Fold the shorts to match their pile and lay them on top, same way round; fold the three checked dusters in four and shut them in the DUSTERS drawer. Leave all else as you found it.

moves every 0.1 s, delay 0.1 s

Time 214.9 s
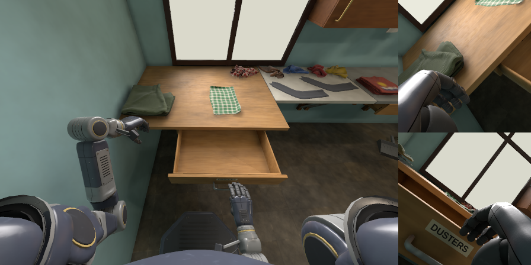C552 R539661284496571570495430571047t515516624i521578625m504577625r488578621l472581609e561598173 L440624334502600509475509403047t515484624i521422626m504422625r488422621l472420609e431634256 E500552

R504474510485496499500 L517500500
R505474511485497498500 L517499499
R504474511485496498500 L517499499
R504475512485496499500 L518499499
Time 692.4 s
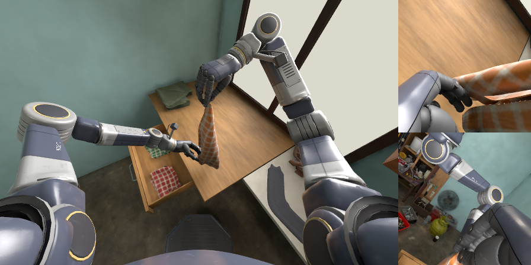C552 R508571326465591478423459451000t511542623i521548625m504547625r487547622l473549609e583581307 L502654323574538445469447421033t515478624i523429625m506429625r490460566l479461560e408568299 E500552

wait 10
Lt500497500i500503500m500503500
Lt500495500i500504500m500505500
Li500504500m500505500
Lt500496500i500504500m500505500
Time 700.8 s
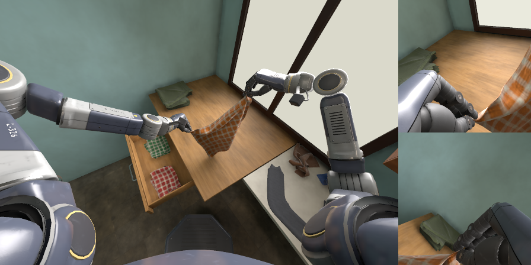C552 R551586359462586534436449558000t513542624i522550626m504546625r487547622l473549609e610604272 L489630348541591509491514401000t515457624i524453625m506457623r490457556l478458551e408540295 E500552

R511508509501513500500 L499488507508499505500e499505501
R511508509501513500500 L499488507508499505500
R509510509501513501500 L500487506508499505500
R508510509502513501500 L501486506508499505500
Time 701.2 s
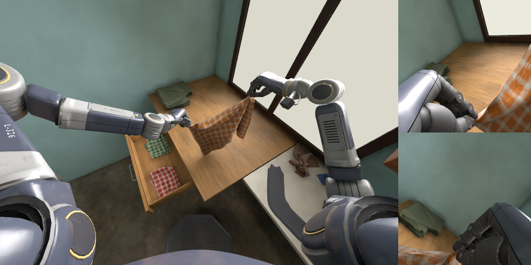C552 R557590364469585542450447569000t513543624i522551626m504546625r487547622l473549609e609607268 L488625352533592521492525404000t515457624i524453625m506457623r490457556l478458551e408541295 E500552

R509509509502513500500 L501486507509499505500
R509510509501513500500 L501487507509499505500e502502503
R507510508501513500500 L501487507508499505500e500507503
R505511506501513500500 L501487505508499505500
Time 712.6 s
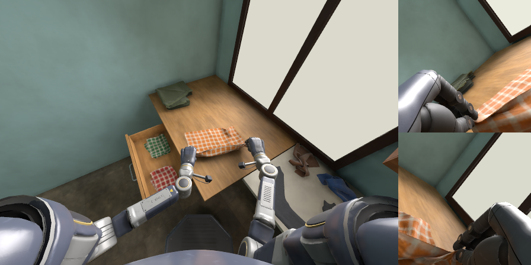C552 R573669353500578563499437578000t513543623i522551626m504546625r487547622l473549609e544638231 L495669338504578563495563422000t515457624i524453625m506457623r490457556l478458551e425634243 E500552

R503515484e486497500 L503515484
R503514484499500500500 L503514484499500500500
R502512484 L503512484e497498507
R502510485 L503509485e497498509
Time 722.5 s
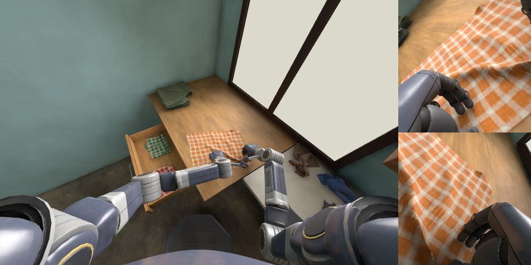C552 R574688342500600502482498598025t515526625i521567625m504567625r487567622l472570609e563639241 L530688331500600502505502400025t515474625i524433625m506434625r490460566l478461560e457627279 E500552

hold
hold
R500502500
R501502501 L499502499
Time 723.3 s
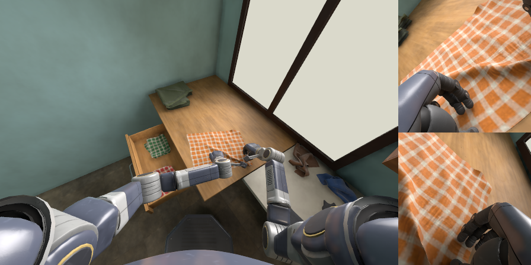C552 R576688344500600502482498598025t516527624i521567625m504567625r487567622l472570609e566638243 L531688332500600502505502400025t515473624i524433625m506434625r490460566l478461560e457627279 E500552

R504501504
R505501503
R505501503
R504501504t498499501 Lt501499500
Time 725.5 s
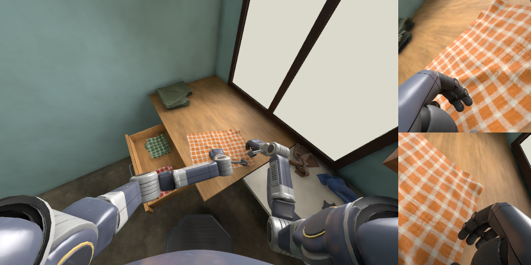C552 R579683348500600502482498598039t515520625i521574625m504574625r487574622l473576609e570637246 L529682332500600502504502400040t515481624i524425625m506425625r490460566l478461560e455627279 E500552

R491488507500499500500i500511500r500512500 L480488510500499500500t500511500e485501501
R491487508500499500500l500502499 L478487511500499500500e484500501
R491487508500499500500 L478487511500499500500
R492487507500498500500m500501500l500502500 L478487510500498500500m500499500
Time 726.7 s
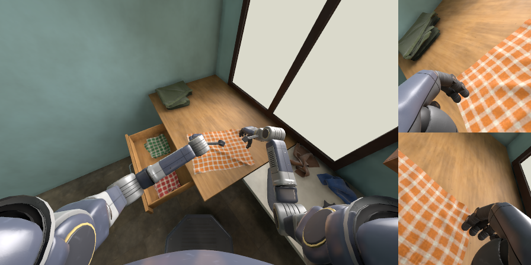C552 R569667358500600501476499597069t514505625i521589626m504589625r487589622l472591609e578634257 L503667346500600502510502400069t515495624i524412625m506411625r490460566l478461560e439628276 E500552

L498498500
R499500499
hold
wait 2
R500504500 L499504500
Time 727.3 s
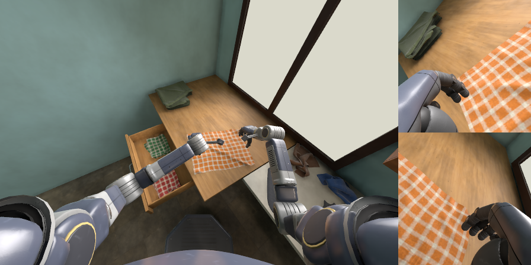C552 R568667358499600501476499597069t514505625i521589626m504589625r487589622l472591609e578633257 L502667346500600501510501401069t515495624i524412625m506411625r490460566l478461560e439627276 E500552

R501508502 L499509502
R500513504501501500500 L498514504501499500500
R500517505501502500500 L498517506501498500500
R500519504500502500500 L498519506500498500500
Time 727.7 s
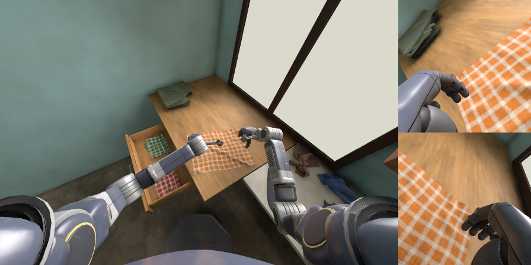C552 R569671360499600502477498597069t514505625i521589626m504589625r487589622l472591609e578633257 L502671348499600502511502401069t515495624i524412625m506411625r490460566l478461560e439628276 E500552

R501519505500502500500 L498518506500498500500
R501518505 L498518505
R500517505501502500500 L498518505500498500500
R500514504 L499515504
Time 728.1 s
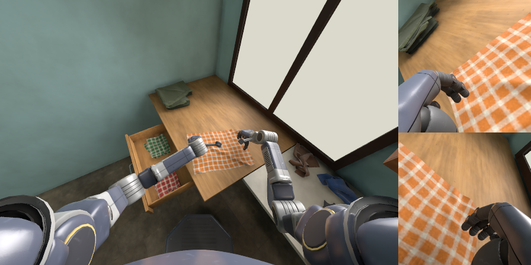C552 R569680362499600501479498598069t514505625i521589626m504589625r487589622l472591609e577633259 L501680351499600502514502401069t515495624i524412625m506411625r490460566l478461560e440628276 E500552

R500510502 L499510503
R500504501
hold
hold
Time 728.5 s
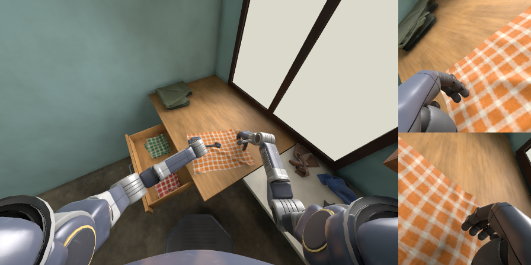C552 R569684363499600502480498598069t514505625i521589626m504589625r487589622l472591609e577633259 L501684352499600502515502401069t515495624i524412625m506411625r490460566l478461560e442628276 E500552

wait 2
R499502499 L499502500
R499505499 L499505500
R500507499 L500507499
R500507499 L500508499
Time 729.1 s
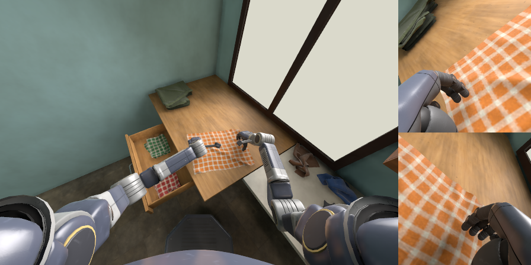C552 R569685363499600502480498598069t514505625i521589626m504589625r487589622l472591609e577633260 L501685352499600502515502401069t515495624i524412625m506411625r490460566l478461560e442628277 E500552

R499506499 L500507499
R499505499 L499505499e499498502
R500503499 L499503499
R500503499t501503500i500499500m500499500r500495500l500495501 L499502499
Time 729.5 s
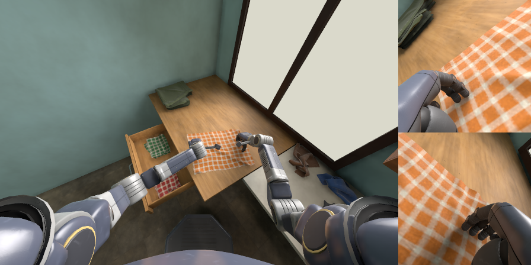C552 R569688364499600502480498598069t514504625i521589626m504589625r487589622l472591609e576633260 L501688352499600502515502401069t515495624i524412625m506411625r490460566l478461560e442628277 E500552

Rt501507500i500496500m500498500 L499503499
Rt501509500m500497500l500496500
R499503499500500500500t501508500i500496500r500497500l500498500
R499503499t500506500m500498500r500497500l500497500
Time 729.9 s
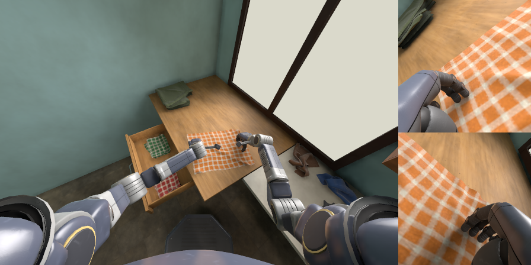C552 R569688364499600502481498598065t515506624i521586625m504587625r487584622l473586610e577633261 L501688353499600501515501401069t515495624i524412625m506411625r490460566l478461560e442628278 E500552

Rm500498500r500496500l500497500
Rt500504500m500498500l500497500 Lt500499500
Rt500503500r500497500
Rl500499500
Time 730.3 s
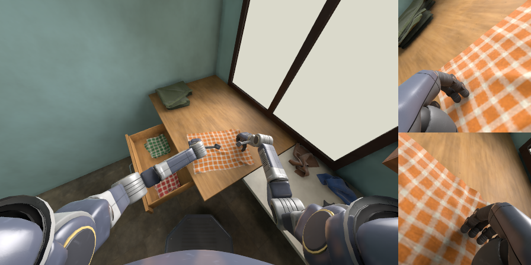C552 R569688364500600501481499598061t515507624i521584625m504584625r487579622l473582609e577633261 L501688353499600501515501401069t515495624i524412625m506411625r490460566l478461560e442628278 E500552

Rt501508500i500497500m500497500 Lt500494500i500506500m500506500
Rt501521498i500490499m500494499l500499500 Lt500487500i500512500m500512500
Rt503535494i499483498m500490498 Li500512500m500512500
Rt503540489i499480496m500487497r500496500l500496500 Lt500488500i500506500m500511500
Rt503530490i500482496m500487498r500492500l500492500 Lt501490500i500505500m500505500
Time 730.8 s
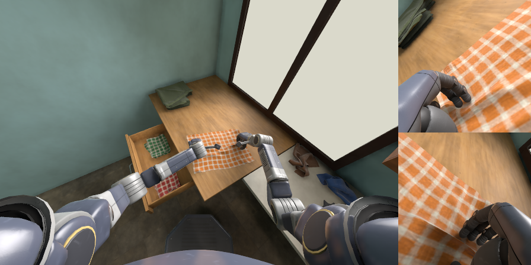C552 R569689364500600502481498598028t516531622i521571624m504577624r487579622l473581609e577633261 L501688353499600501515501401051t514489624i524423625m506422625r490460566l478461560e442628278 E500552

Rt498483505i501505502m500499502 Li499505499m500504499
Ri501512504r500498500l500498500 Lt503477496i499513498m500510497r500500498l501499498
Rt498471508i500515503m499506503 Lt504464490i498519496m499517495r500500497
Rt499486502i500511502m499504502 Li499516496m499515495l501499497
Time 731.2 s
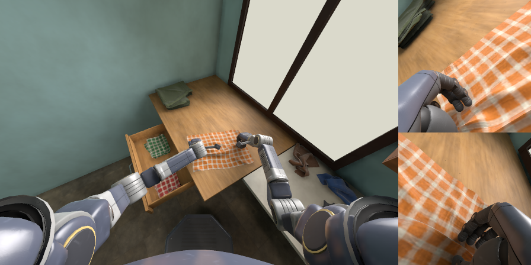C552 R569688364499600502481497598027t515529623i521571625m504572625r487572622l473574609e577633261 L501689353499600501515501401028t515475623i523432624m506431623r490460565l479461559e442628278 E500552

Rt500489501i500504500m500501500 Lt501486496i499510498m500509498r500500497
Rt500491501i500498500m500499500 Lt499503502i500503500m500503501r500500497l500500498
R500499499500500500500t500492501i500496499 L500499499t499506503i500501501m501501502l500500498
Rt500493501m500499500 Lt499504502i500502501m500502501r500500497l500500498
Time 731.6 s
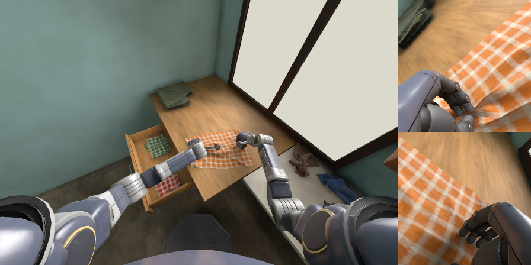C552 R569688364499600502481498598039t515520624i521576626m504573626r487573622l473575609e577633260 L501689352499600502515502401002t517459619i522442623m506441622r490460561l479460556e442628277 E500552

Lt500500501i500503501m500503501l500499498
Rt500498500 Lm500503500r500499497l500499498
Rt500499500 Lt500497500i500503500m500504500l500499498
Rt500501500 Lt500497500i500503500r500499498l500499498
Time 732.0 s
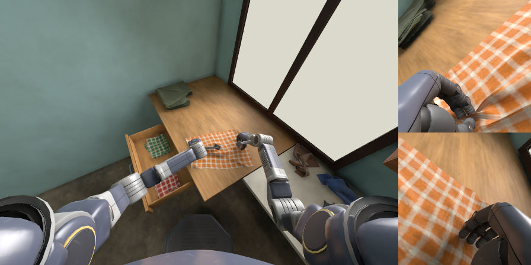C552 R569688364499600502481498598042t515516625i521573625m504573626r487573622l473575609e577633260 L501689352499600502515502401002t516461621i523445624m506444623r490460558l478459553e442628277 E500552

Lt500500501i500501500m500502500r500499498l500499498
Rt500502500 Lt500502501m500501500
Rt500503500 Lt501491497i499505498m500506498r499499500l501501501
Lt502479491i498511496m499511495r499499501
Rt500504500 Lt504471485i497515493m499515492l500500501
Li498516493r500499499l500500499
Rt500503500 Lt504471485m500514492
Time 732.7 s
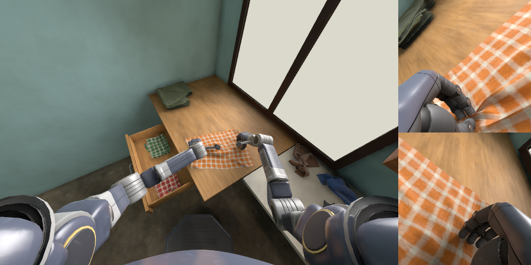C552 R569688364499600502481498598039t515518625i521573625m504573626r487573622l473575609e577633260 L501689352499600502515502401000t515461622i521447624m505447623r490458557l478459553e442628277 E500552

L499501499i498516493l500500499
Rt500502499 Lt504471485i493512495m501514492
Li493512495m499515492
Lt504471485m498516492
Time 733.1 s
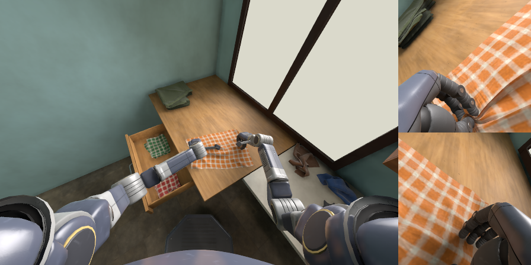C552 R569688364499600502481498598037t515521625i521573625m504573626r487573622l473575609e577633260 L501689352499600502515502401000t515459622i527450623m507447623r490457556l478459551e442628277 E500552

Li492513495
Rt500499500 Lt504470484i492513494m498517491
Li494515493
Lt506469484i498519491m499516491
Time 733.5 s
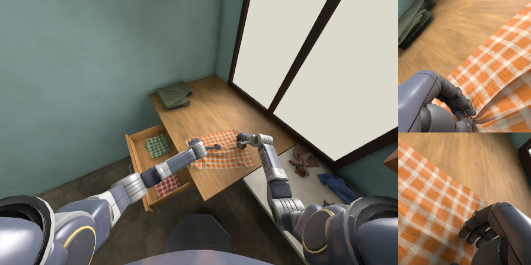C552 R569688364499600502481498598036t515522624i521573625m504573626r487573622l473575609e577633260 L501688352500600502515502401000t514459622i521447625m505448624r490457556l478459551e442628277 E500552

hold
Li497519491
hold
hold
hold
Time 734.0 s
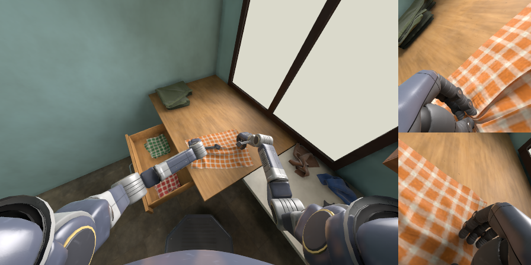C552 R569688364499600502481498598037t515521624i521573625m504573626r487573622l473575609e577633260 L501688353499600502515502401000t515459622i524449625m506448624r490457556l478459551e442628277 E500552

Lt505468483m498517490
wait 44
R500500499
R499501499
R499502499
R499503499
Rt500499501
hold
R500503499
hold
hold
hold
hold
hold
hold
hold
Rt499499500
hold
hold
hold
hold
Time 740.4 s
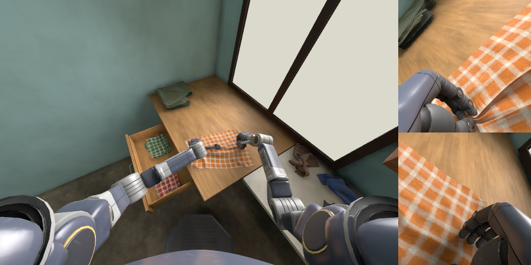C552 R569688365499600502481498598037t515521624i521573625m504573626r487573622l473575609e577633261 L501688353499600502515502401000t515459622i525449625m506448624r490457556l478459551e442628277 E500552

hold
hold
Rt498500500
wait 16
Rt499499501
hold
hold
hold
hold
Rt498499500
hold
hold
Rt498499499
hold
hold
hold
hold
hold
hold
hold
Rm500501499
Rt499499501
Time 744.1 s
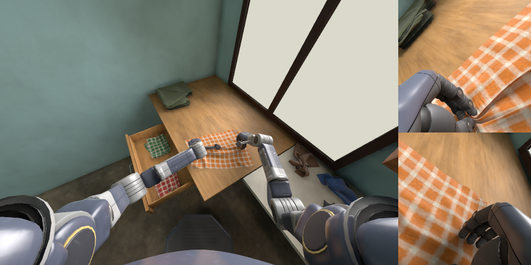C552 R569688365499600502481498598038t515520624i521573625m504573625r487573622l473575609e577633261 L501688353499600502515502401000t515459622i525449625m506448624r490457556l478459551e442628277 E500552

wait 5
Rm500499501
hold
hold
hold
hold
R500502498t498490500i500508500m500509500r500509500l500508500 L500501499
R500500498t498484499i500512500m500513499r500513500l500511500 L500500499
R499497499t499482499m500511500l500509500 L500498499
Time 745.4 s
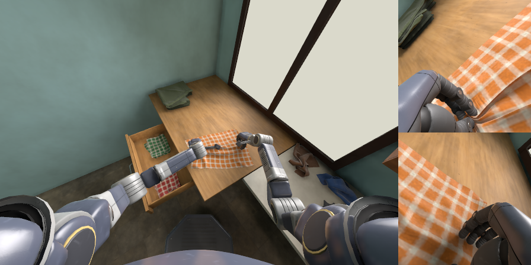C552 R569688364499600502481498598039t515520625i521575625m504574626r487575622l473577610e577633261 L501688353499600502515502401000t515459622i525449625m506448624r490457556l478459551e442628277 E500552

R499494499t500486499 L499496499
R499494499t501497500l500503500 L499493499
R498496498t501504501 L499491499
R497498498 L500491499
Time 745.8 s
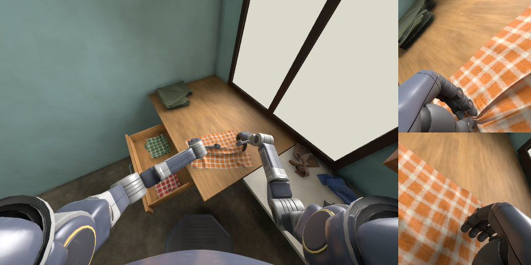C552 R569687364499600502481498598068t514502624i521585625m504585626r487586622l473587610e576633260 L501687352499600501515502401000t515459623i525449625m506448624r490457556l478459551e442628277 E500552

R497499499t501504500 L500491499
R496499499l499502499 L499491499
L499492500
R497499498 L500493500
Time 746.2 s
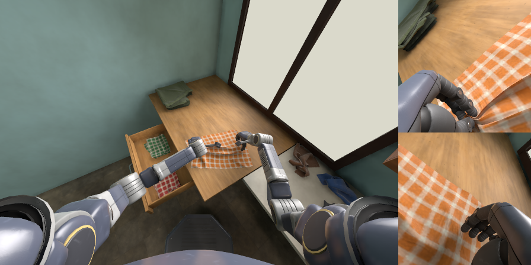C552 R568686364499600502481498598062t515508624i521585625m504585626r487586622l473588609e576633260 L501683352499600502515502401000t515459623i525449625m506448624r490457556l478459551e441628277 E500552

L500495499
Rl499502499
L499499499
hold
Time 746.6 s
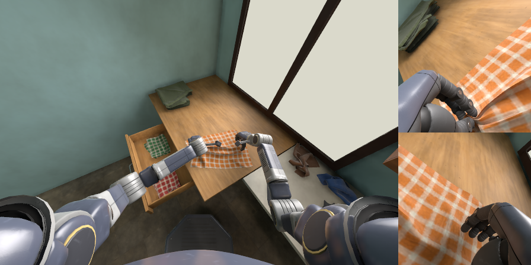C552 R567686363499600502481498598062t515508624i521585625m504585626r487586622l473586610e576633260 L501681352499600502515502401000t515459623i525449625m506448624r490457556l478459551e441627277 E500552

Rl500503499
Rl499504499
R499500498
R500501497l499503499
R500502496l500502499
R500503496
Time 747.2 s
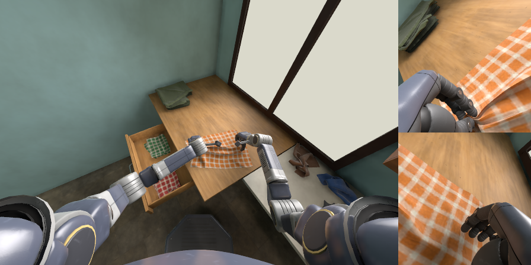C552 R567687363499600502481498598062t515508624i521585625m504585626r487586622l472589609e576633259 L501681352499600502515502401000t515459623i525449625m506448624r490457556l478459551e441627277 E500552

R500503497l500499500
R500503498
R500502499
R500501500
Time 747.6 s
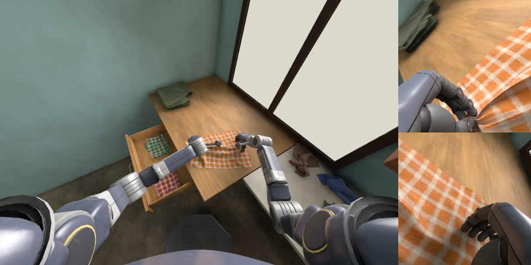C552 R567688362499600502481498598062t515508624i521585625m504585626r487586622l472589609e575634258 L501681352499600502515502401000t515459623i525449625m506448624r490457556l478459551e441627277 E500552

hold
R499501499
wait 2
Rt500506500i500494500m500495499r500495500l500495500
hold
Rt500506500m500495500l500495500
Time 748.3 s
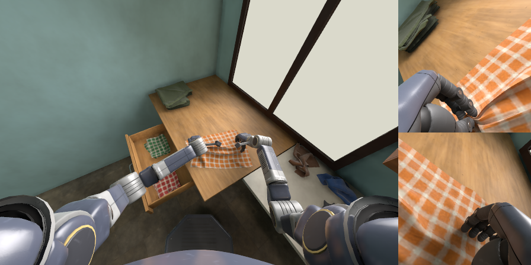C552 R567688362499600502481498598061t515508624i521584625m504584625r487585622l472587609e575634259 L501681352499600502515502401000t515459623i525449625m506448624r490457556l478459551e441627277 E500552

Rt500506500i500495500m500496500r500495500l500495500
Rt500505500i500495500m500496500r500495500l500495500
Rt500505500i500495500m500495500r500495500l500495500
Rt500505500i500495500m500495500r500494500l500495500
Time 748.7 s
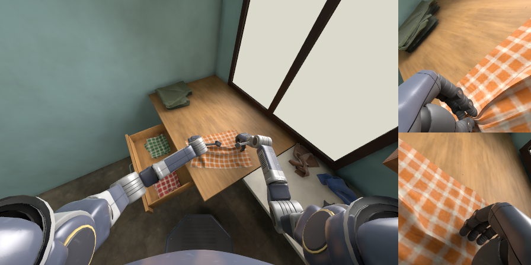C552 R567688362499600502481498598050t515512624i521577625m504578625r487578622l473580609e575634259 L501681352499600502515502401000t515459623i525449625m506448624r490457556l478459551e441627277 E500552

Rt500505500i500495500m500496500r500494499l500495500
Rt500505500i500495500m500495500r500494499l500495500
Rt500505500i500495500m500496500r500494500l500495500
Rt500505500i500495500m500496500l500495500
